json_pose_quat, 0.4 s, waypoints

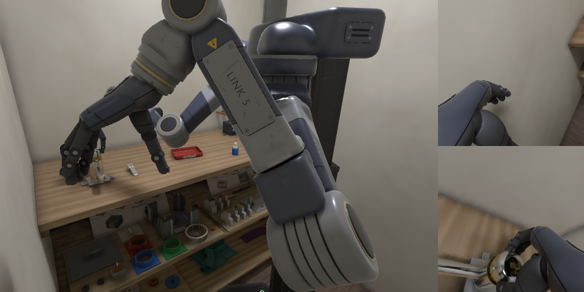R 638 -276 135, 0 0 -100, 99 16 0, 46, tips 15 16 125, 25 76 125, 6 77 125, -10 40 61, -21 39 55. L 362 337 326, 0 0 -100, -100 0 0, 96, tips 15 12 123, 21 -106 124, 4 -106 125, -13 -107 122, -28 -104 102. Base. Camera 263 684 480, -12 -94 -33, -99 12 1
{"right": {"position": [0.638, -0.276, 0.135], "rotation": [0.001, -0.648, -0.762, 0.001], "gripper": 0.046, "thumb": [0.015, 0.016, 0.125], "index": [0.025, 0.076, 0.125], "middle": [0.006, 0.077, 0.125], "ring": [-0.010, 0.040, 0.061], "little": [-0.021, 0.039, 0.055]}, "left": {"position": [0.362, 0.337, 0.326], "rotation": [0.002, 0.707, -0.707, -0.001], "gripper": 0.096, "thumb": [0.015, 0.012, 0.123], "index": [0.021, -0.106, 0.124], "middle": [0.004, -0.106, 0.125], "ring": [-0.013, -0.107, 0.122], "little": [-0.028, -0.104, 0.102]}, "base": [0.000, 0.000, 0.000]}

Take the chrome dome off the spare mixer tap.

{"right": {"position": [0.635, -0.308, 0.168], "rotation": [0.000, -0.669, -0.743, 0.001], "gripper": 0.032, "thumb": [0.017, 0.037, 0.121], "index": [0.023, 0.064, 0.123], "middle": [0.006, 0.066, 0.123], "ring": [-0.010, 0.041, 0.057], "little": [-0.021, 0.040, 0.052]}, "left": {"position": [0.361, 0.337, 0.326], "rotation": [0.001, 0.707, -0.707, 0.000]}}
